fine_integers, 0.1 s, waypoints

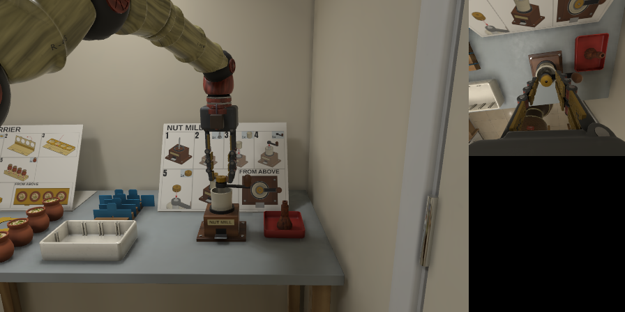R 765 -44 174, 0 0 -100, 20 -98 0, 40. Camera -50 -372 444, 91 32 -25, 33 -94 -2
76549,-4402,17405,31248,3232,29,3989

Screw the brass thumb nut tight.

76548,-4346,17926,31225,3309,84,3987
